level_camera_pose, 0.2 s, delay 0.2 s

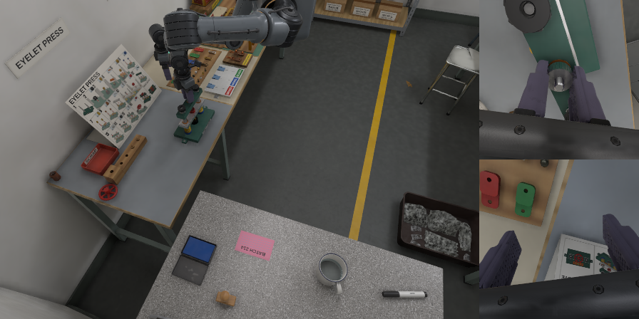R -398 984 1226, 0 100 0, 13 0 -99, 94. L -263 935 978, 0 100 0, 63 0 -78, 26. Base. Camera 1919, -3 83 56, 100 4 0
R401746557500600500513500401094 L434734495500600500563500422026 B500500500

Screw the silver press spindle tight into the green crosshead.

L434734495500600500560500420037
